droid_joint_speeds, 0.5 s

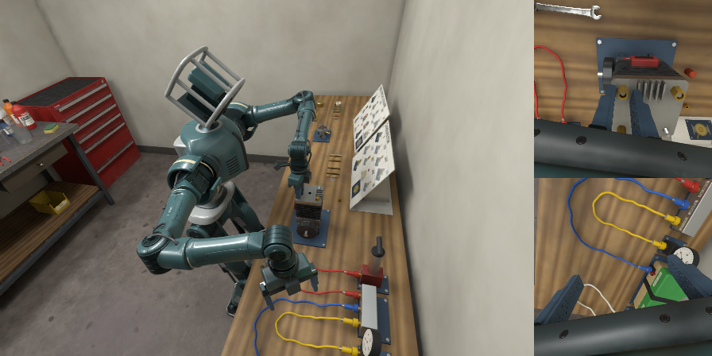R joints 124 75 -112 88 -84 95 -113, 453 -483 309, 12 -1 -99, 82 57 9, 110. L joints 105 11 -99 101 103 -81 78, 379 -26 232, 0 0 -100, 18 98 0, 20. Torso joints 429. Base. Camera 548 -825 992, -27 73 -63, 96 28 -9

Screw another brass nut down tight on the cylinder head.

[0.00, 0.00, 0.00, 0.00, 0.00, 0.00, 0.00, 0.00, 0.00, 0.00, 0.00, 0.00, 0.00, 0.00, -0.01, 1.00, 0.000, 0.000, 0.000, 0.000]
